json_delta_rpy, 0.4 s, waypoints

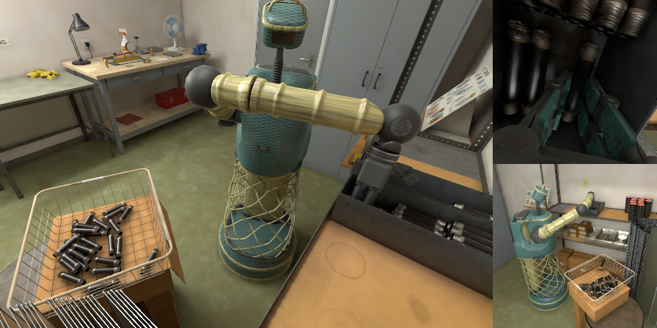R 657 321 1149, 24 -9 -97, 91 -34 25, 21. Base. Camera 1150 142 1587, -79 -18 -58, -26 96 6

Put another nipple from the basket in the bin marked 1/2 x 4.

{"arm": {"position": {"x": -0.7, "y": 0.5, "z": -6.6}, "grip": 0.32}}
